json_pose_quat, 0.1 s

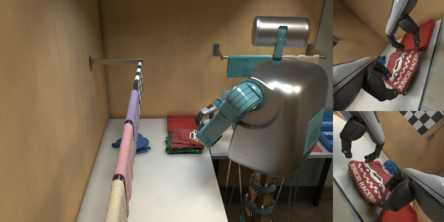R 475 -160 110, 16 14 -98, 54 82 21, 36, tips 15 22 125, 21 73 126, 4 73 125. L 383 -59 110, 16 14 -98, -95 -23 -19, 36, tips 15 -21 124, 21 -73 125, 4 -73 125. Base. Camera -419 1155 986, 60 -66 -45, -74 -67 0
{"right": {"position": [0.475, -0.160, 0.110], "rotation": [0.055, 0.289, 0.952, 0.091], "gripper": 0.036, "thumb": [0.015, 0.022, 0.125], "index": [0.021, 0.073, 0.126], "middle": [0.004, 0.073, 0.125]}, "left": {"position": [0.383, -0.059, 0.110], "rotation": [0.104, -0.784, 0.611, -0.021], "gripper": 0.036, "thumb": [0.015, -0.021, 0.124], "index": [0.021, -0.073, 0.125], "middle": [0.004, -0.073, 0.125]}, "base": [0.000, 0.000, 0.000]}

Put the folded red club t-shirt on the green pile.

{"right": {"position": [0.482, -0.154, 0.129], "rotation": [0.048, 0.285, 0.954, 0.080], "thumb": [0.015, 0.021, 0.125], "middle": [0.005, 0.073, 0.126]}, "left": {"position": [0.389, -0.053, 0.129], "rotation": [0.096, -0.785, 0.612, -0.015], "index": [0.021, -0.072, 0.125]}}
